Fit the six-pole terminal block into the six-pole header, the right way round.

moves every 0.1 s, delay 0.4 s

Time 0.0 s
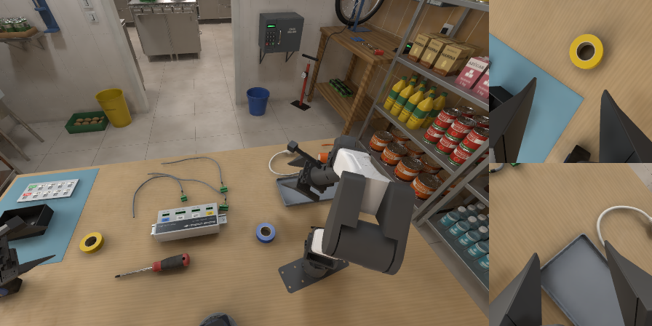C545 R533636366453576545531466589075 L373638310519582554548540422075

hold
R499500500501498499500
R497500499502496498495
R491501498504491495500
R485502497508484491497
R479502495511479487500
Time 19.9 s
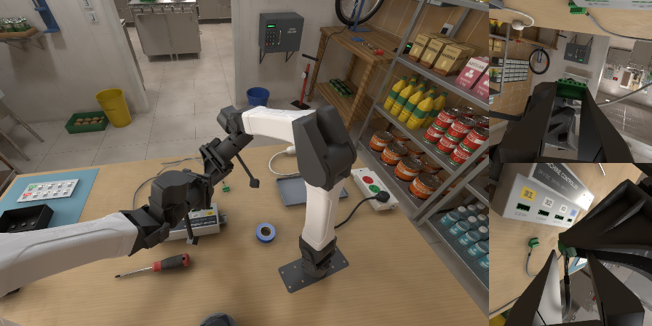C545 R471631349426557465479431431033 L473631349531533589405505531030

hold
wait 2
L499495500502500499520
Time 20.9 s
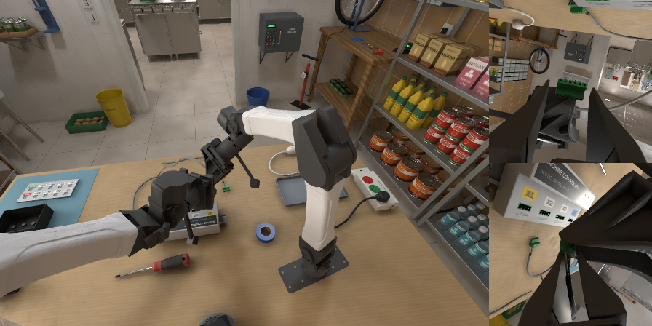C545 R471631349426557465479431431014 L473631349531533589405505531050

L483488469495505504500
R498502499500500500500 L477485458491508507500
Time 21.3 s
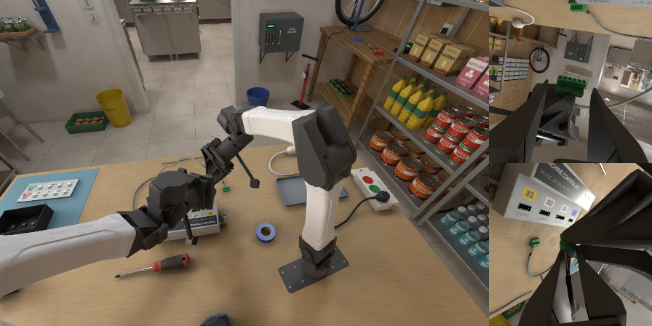C545 R471631349426557465479431431014 L472629347531532589405506531050

R487506495510494498500 L461482448485512510500
R481507493514491498500 L461478450487512509500
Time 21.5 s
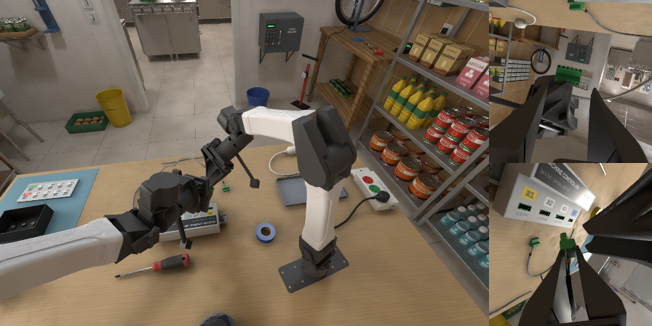C545 R471631349426557465479431431014 L469626341534536587406504535050

R475506493517490499500 L461475450487512509500
R472504494519490500500 L463475452488511509500
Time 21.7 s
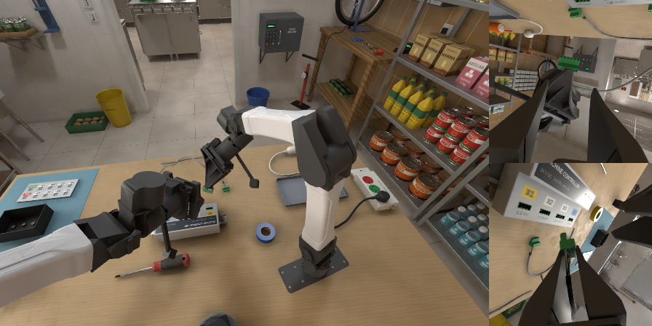C545 R471632349426558465480432430014 L463624331538547580409502542050

R471505495519490500500 L468478457489510508500
R471506494520489499500 L474483465491508506500
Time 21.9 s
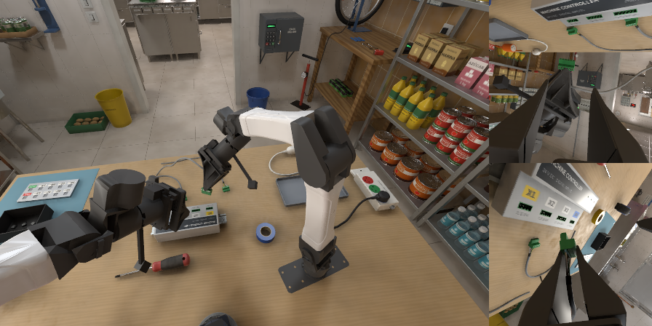C545 R468633347429562466481437425014 L455621321540558571413500549050

R472507494520489499500 L482487475494506503500
R474508494520489499500 L490491485
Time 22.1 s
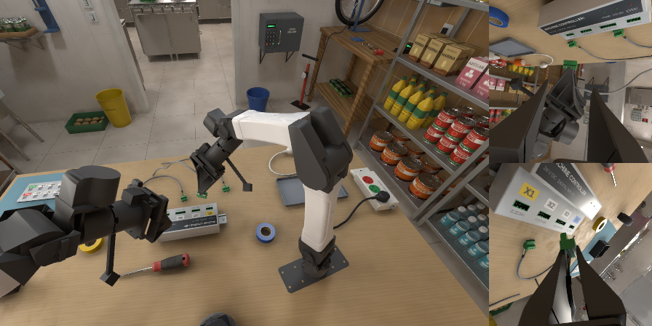C545 R465634346432565467485444419014 L449618313541564565416500554050

R476509496520488499500 L495494493
R479510497519489499500
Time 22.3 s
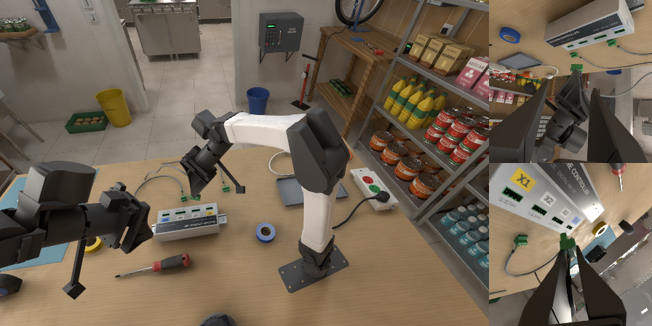C545 R459636344435571472492457410014 L441613303541573555421499561050

R484511499518490499500
R489509500515492500500
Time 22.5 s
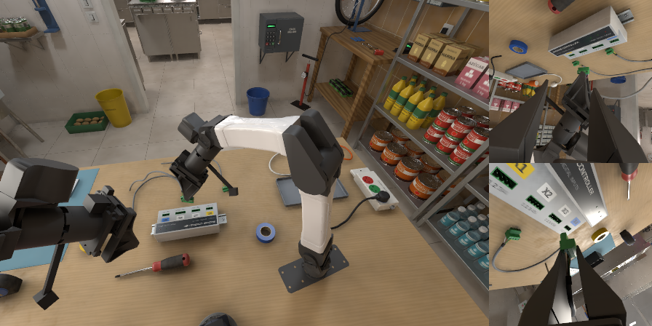C545 R455637342437574475497466406014 L438612300541576551422500563050

R493508501511494500500
R497508500506496499500
